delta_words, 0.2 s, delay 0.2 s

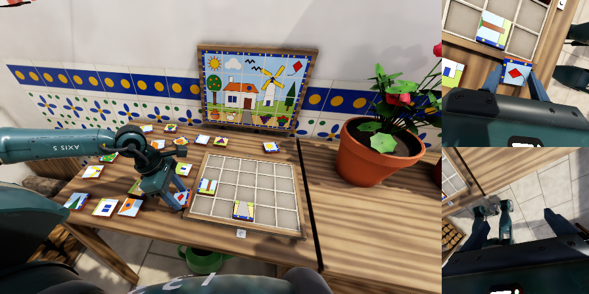R 367 216 64, 0 100 0, 93 0 -37, 110. L -117 457 307, 40 91 -8, -8 -6 -100, 51. Base. Head 22 41. Camera 1297, 0 66 75, 100 0 0

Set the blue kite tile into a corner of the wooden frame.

R right 0 L right 69 up 26 away 25 tipaway 1 cw 2 tipleft 5 close 8 B500500500
